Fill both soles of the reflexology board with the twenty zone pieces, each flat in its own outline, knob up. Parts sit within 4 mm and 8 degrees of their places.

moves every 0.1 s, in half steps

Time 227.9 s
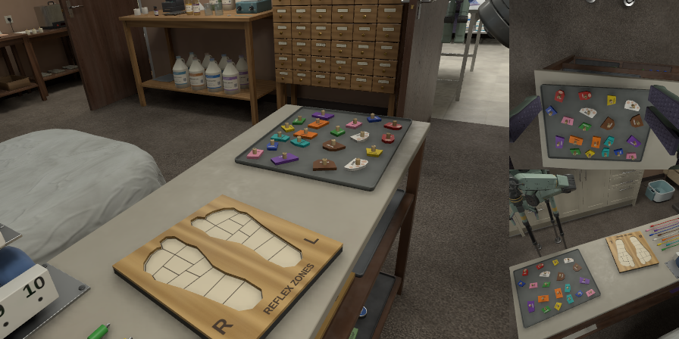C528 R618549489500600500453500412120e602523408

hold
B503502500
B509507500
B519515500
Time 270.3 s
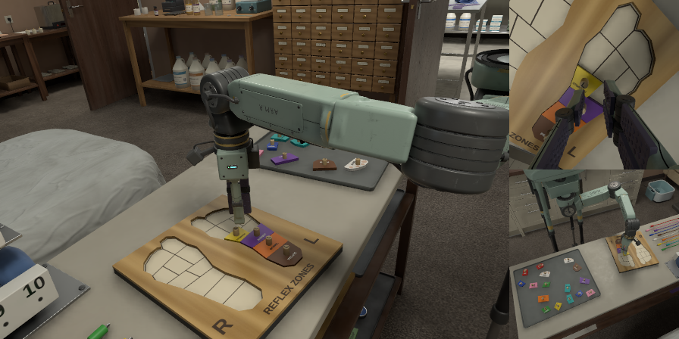C528 R485607409500600500503500600024e550548345

R548492579498512499500
R557498594498514499500
R562500600500516500500
R563500603503516499500
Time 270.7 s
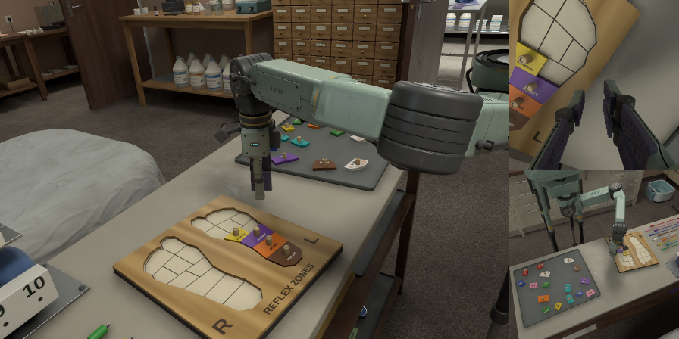C528 R497607429500600499514501599024e544545351

R563500603501516498500
R564500602501516498500e459494557
R564500604500516500500e456496564
R564500604500516500500
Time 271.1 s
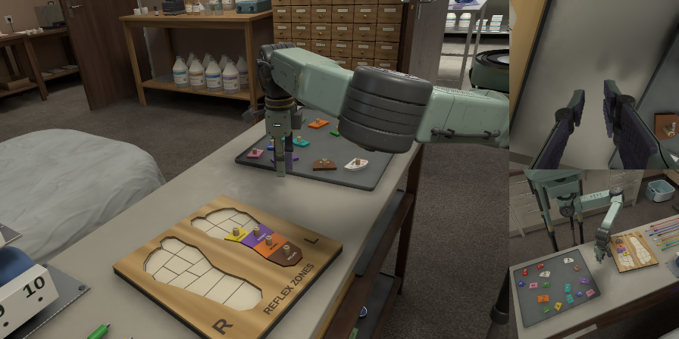C528 R510607452500600499526501597024e536543363

R564500602501516498500
R562500600503516499500
R564500604503518499500
R564500602500516500500
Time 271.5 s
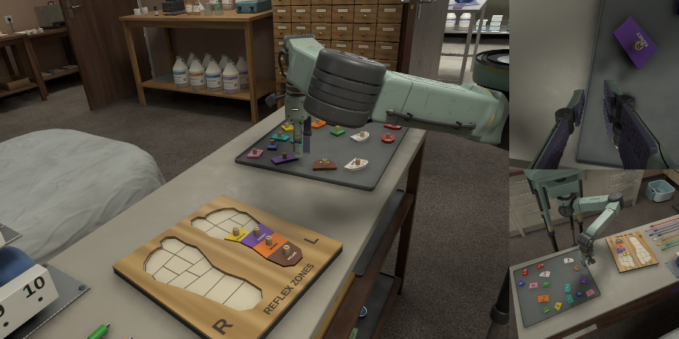C528 R522607471500600500536500593024e527541381

R564500602500516500500
R563500603501516498500
R564500604503516499500
R563500603502516501500e492506611
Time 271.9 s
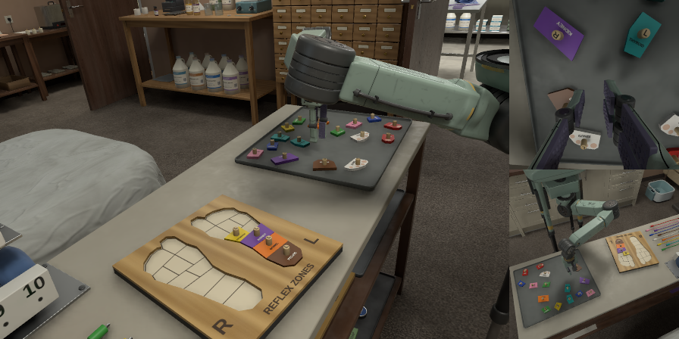C528 R537607496500600500548500588024e523540404

R564498602500516500500
R563500603501516498500
R561504599503516499500
R560508597502516501500
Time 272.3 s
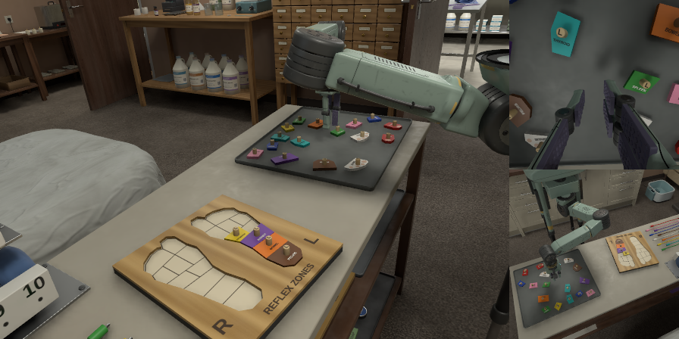C528 R550607518500600499558500581024e524541429

R556514589502514501500
R542524570503512499500
R529524546503508499500
R515516525
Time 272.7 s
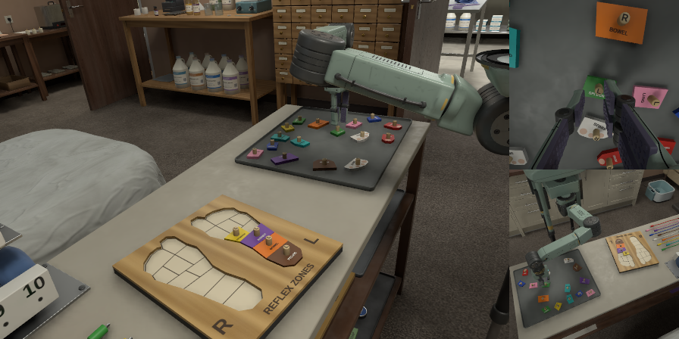C528 R559612532500600500564500577024e528544446

R505508511
R501504503
hold
R500500500500502500500
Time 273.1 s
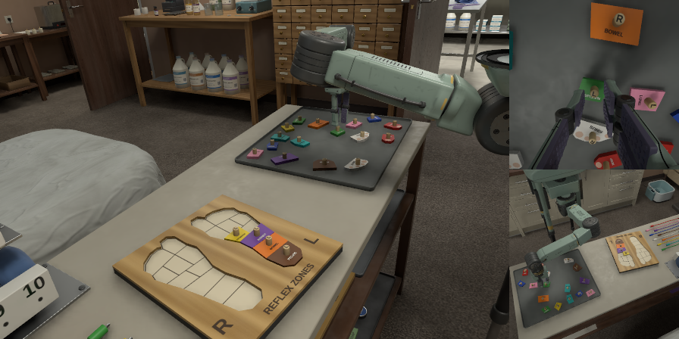C528 R559612532500600500564500576024e529545447

hold
hold
R500506500
R501514498
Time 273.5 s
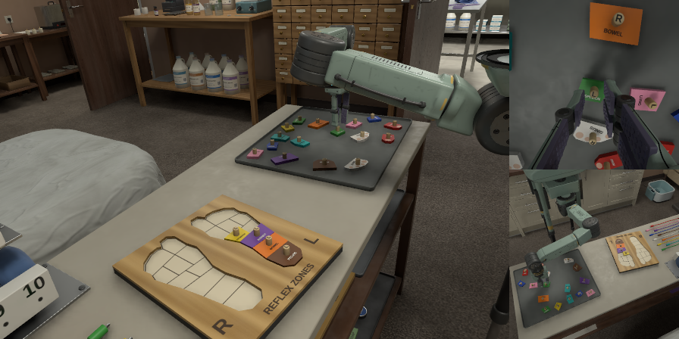C528 R559613532500600500565500576024e529545447

R501520498
R498522499
R497518501
R500510500500500500476
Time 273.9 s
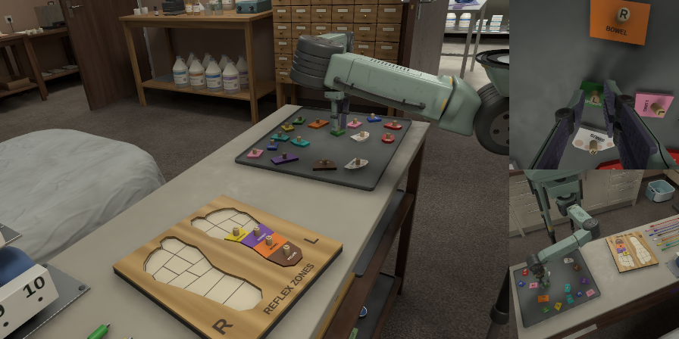C528 R559617532500600500565500576024e528547448

R500504500
R500502500
hold
hold
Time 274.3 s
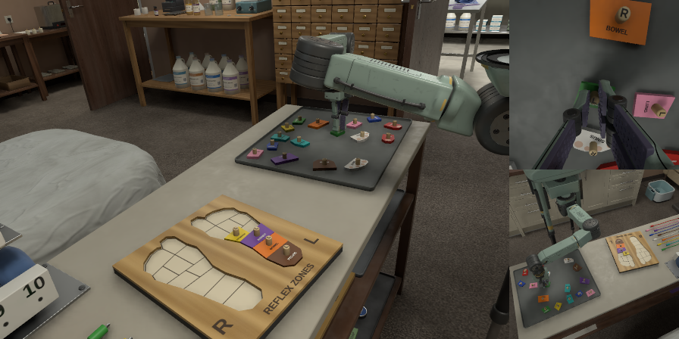C528 R559618532500600500565500576010e528548448

hold
R500498500
R500490500
R499480497
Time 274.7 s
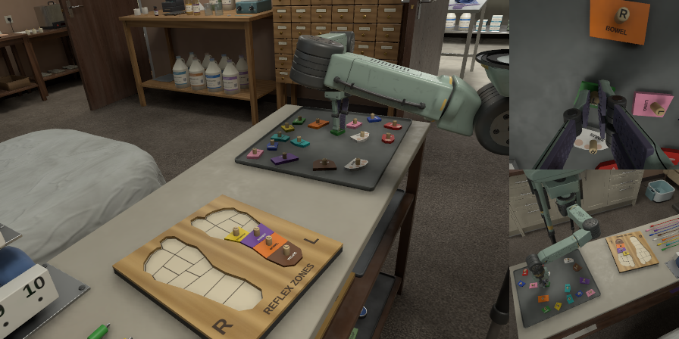C528 R559616532500600500565500576009e528547448

R493458488500498500500
R484442474
R471446451500496500500
R458464430498496499500
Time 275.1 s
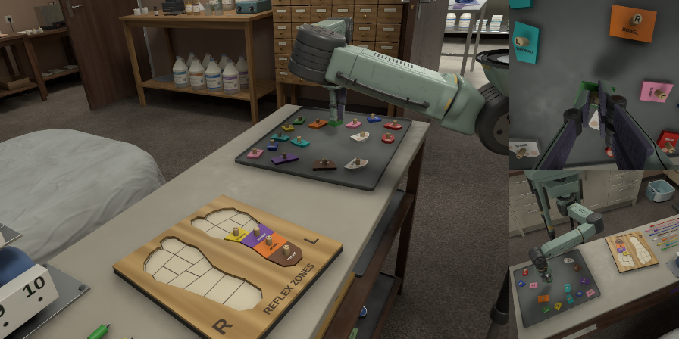C528 R555606524500600501563500577009e527542440

R446482412498496499500
R438496402498494499500e475500394
R437500397498494499500e480506387
R437500397498494499500
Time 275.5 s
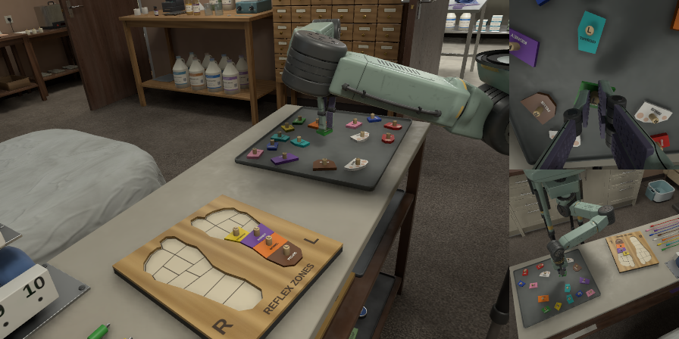C528 R542604503500600501560499580009e522541418

R436502396499494502500
R436502396499494502500
R437500397498494499500
R437500397498494499500
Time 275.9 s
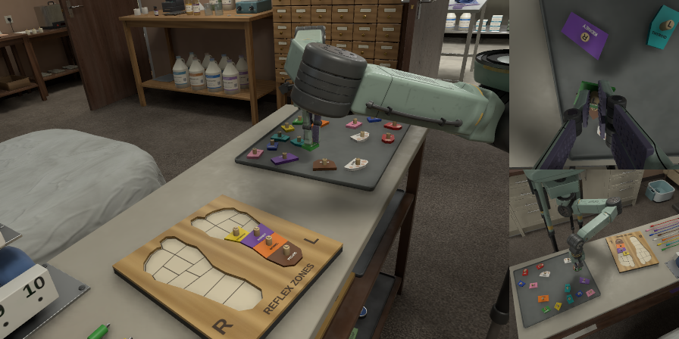C528 R528604480500600501556499583009e524541393

R439500398498494499500
R437502397497494501500
R434500395499494502500e534516407
R434500395499494502500
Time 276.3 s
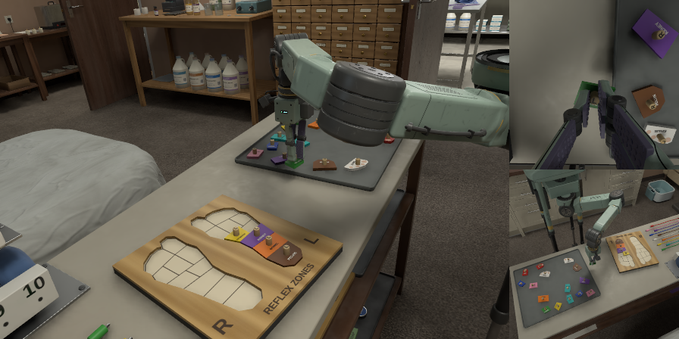C528 R515604458500600501553500585009e531544371

R437500397500494500500
R439500398498494499500
R436500396497494501500
R437502397499494502500
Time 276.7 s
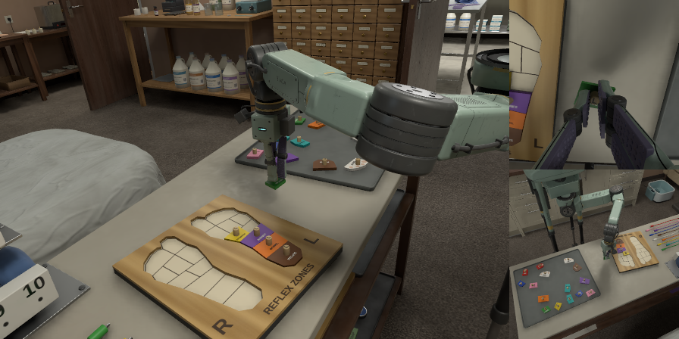C528 R502604435500600500549500587009e540547355

R438502400499494502500
R440504403500494500500
R450510420
R462516438499496502500
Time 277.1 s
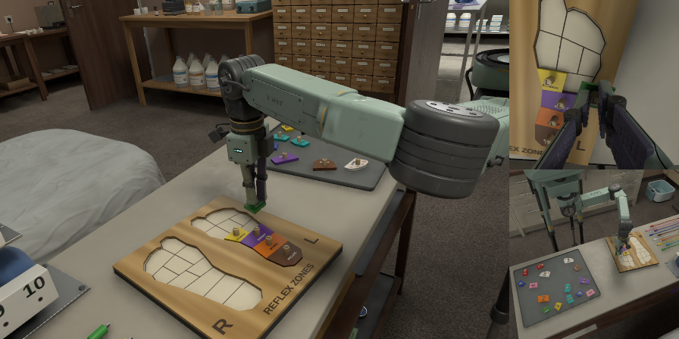C528 R491606416500600501546499589009e547550347

R477514463
R489510480
hold
hold
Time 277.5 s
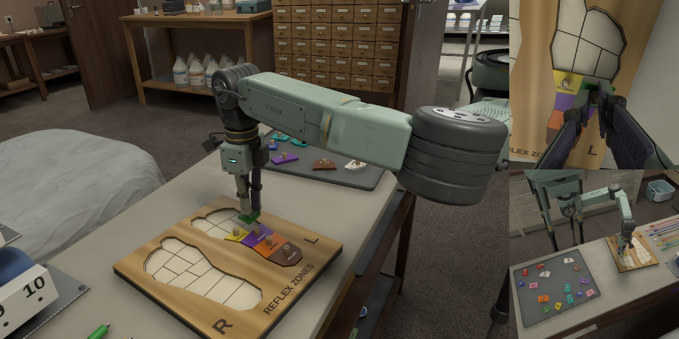C528 R488608412500600500545500589009e549551345

hold
R499508502
R499516502
R499522502
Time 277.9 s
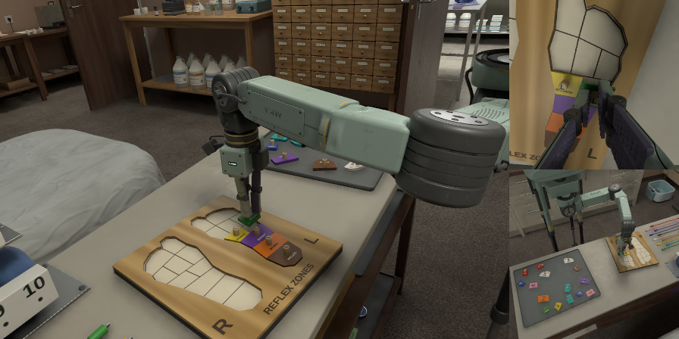C528 R488610413500600500545500589009e548552345

R500522500500498500500
R500520500
R500516500500500500500
R500512500
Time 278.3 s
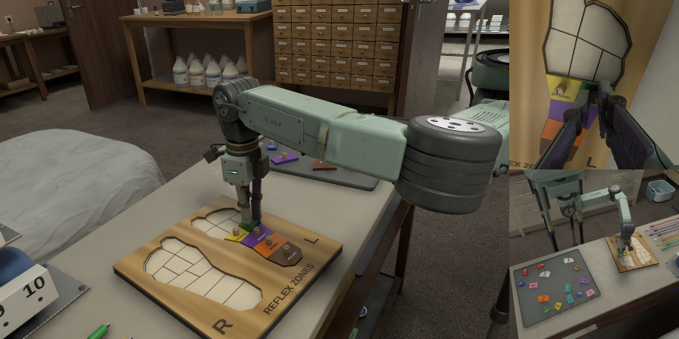C528 R488614413500600500544500590009e548554345

R500508500
hold
hold
hold
R500500500500500500510
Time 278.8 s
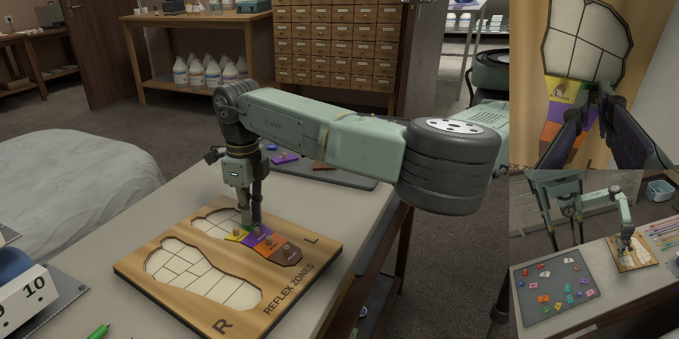C528 R488615413500600500544500590009e548554345

hold
hold
hold
R500496500
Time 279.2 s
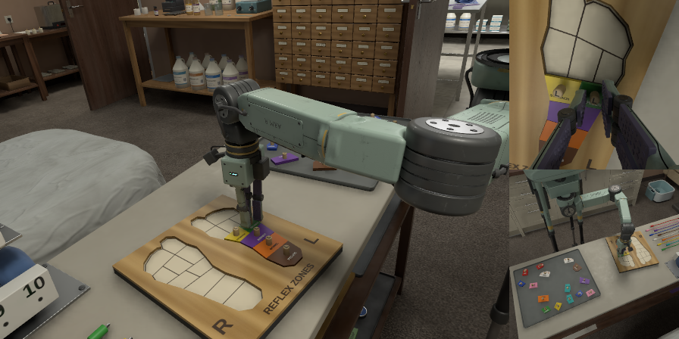C528 R488615413500600500544500590020e548554345

R500488500
R502474508500502500504e497494505
R508462520
R515464542500506500500
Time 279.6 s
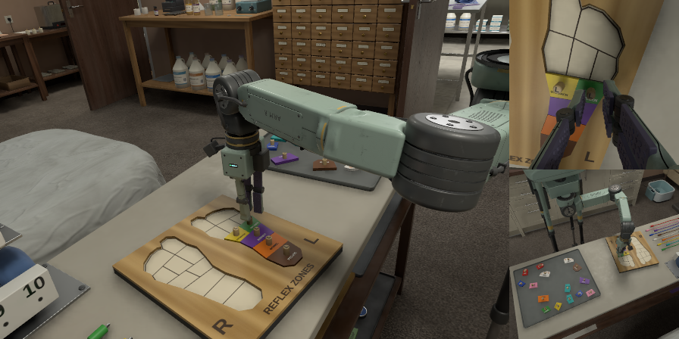C528 R489610415500600500545500589023e547553346

R525478566500512500500
R534492589500516500500
R538498604500516500500
R541498607500518500500
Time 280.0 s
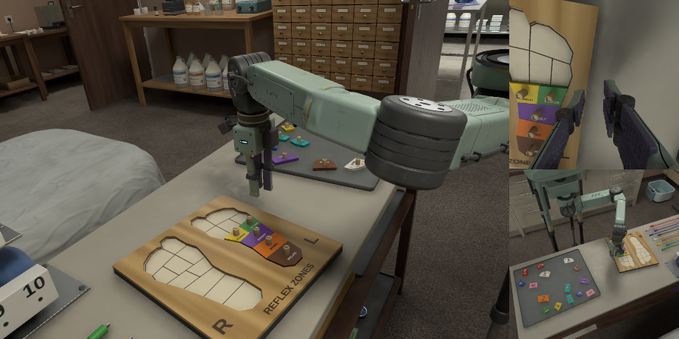C528 R495607432500600500554500584023e540550354

R543500611500518500500
R543500611501518498500
R543500611501518498500
R543500614500520500500
